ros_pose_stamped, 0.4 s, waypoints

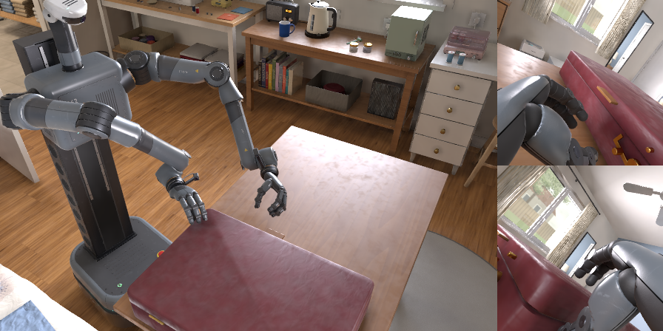R 596 26 107, 74 -25 -62, 59 -19 78, 66, tips 17 6 124, 27 88 125, 6 88 124, -16 89 121. L 698 229 83, 18 -92 -35, -98 -16 -9, 36, tips 17 -21 123, 26 -73 124, 6 -73 124, -15 -73 121. Base. Camera 1357 -538 1054, -54 57 -62, 73 68 -2
right_pose: {position: {x: 0.5963, y: 0.0264, z: 0.1075}, orientation: {x: 0.730, y: 0.529, z: 0.251, w: 0.353}}
right_gripper: {position: 0.0657}
right_thumb: {thumb_x: 0.0168, thumb_y: 0.0058, thumb_z: 0.1237}
right_index: {index_x: 0.0273, index_y: 0.0878, index_z: 0.1245}
right_middle: {middle_x: 0.0056, middle_y: 0.0881, middle_z: 0.1244}
right_ring: {ring_x: -0.0163, ring_y: 0.0886, ring_z: 0.1210}
left_pose: {position: {x: 0.6979, y: 0.2291, z: 0.0829}, orientation: {x: 0.608, y: -0.551, z: 0.458, w: 0.343}}
left_gripper: {position: 0.0356}
left_thumb: {thumb_x: 0.0168, thumb_y: -0.0207, thumb_z: 0.1234}
left_index: {index_x: 0.0259, index_y: -0.0725, index_z: 0.1245}
left_middle: {middle_x: 0.0056, middle_y: -0.0730, middle_z: 0.1243}
left_ring: {ring_x: -0.0149, ring_y: -0.0733, ring_z: 0.1207}
base: {forward: 0.0000, left: 0.0000, turn_left: 0.000}

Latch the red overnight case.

right_pose: {position: {x: 0.5959, y: 0.0258, z: 0.0961}, orientation: {x: 0.730, y: 0.529, z: 0.252, w: 0.353}}
right_gripper: {position: 0.0660}
right_thumb: {thumb_x: 0.0169, thumb_y: 0.0060, thumb_z: 0.1238}
right_index: {index_x: 0.0272, index_y: 0.0880, index_z: 0.1245}
right_middle: {middle_x: 0.0056, middle_y: 0.0879, middle_z: 0.1244}
right_ring: {ring_x: -0.0167, ring_y: 0.0884, ring_z: 0.1210}
left_pose: {position: {x: 0.7077, y: 0.1531, z: 0.0571}, orientation: {x: 0.611, y: -0.491, z: 0.463, w: 0.413}}
left_gripper: {position: 0.0355}
left_thumb: {thumb_x: 0.0169, thumb_y: -0.0211, thumb_z: 0.1236}
left_index: {index_x: 0.0261, index_y: -0.0730, index_z: 0.1245}
left_middle: {middle_x: 0.0056, middle_y: -0.0729, middle_z: 0.1243}
left_ring: {ring_x: -0.0151, ring_y: -0.0732, ring_z: 0.1207}
